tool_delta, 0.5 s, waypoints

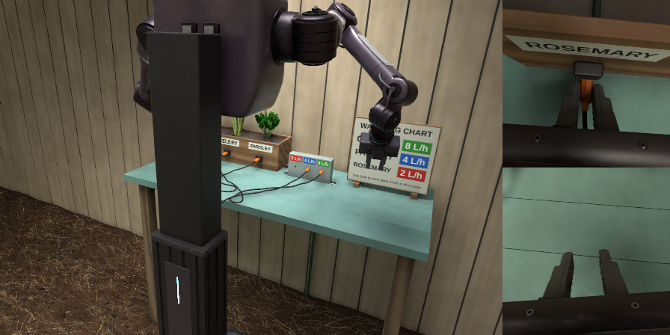R 405 373 1064, 16 85 50, 95 0 -30, 28. L -263 514 1667, 23 87 44, 89 0 -46, 13. Base. Camera 1394, 1 35 94, 100 -3 0

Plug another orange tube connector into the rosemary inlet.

R502500502500500500500 L501500501500502500487 B500500499
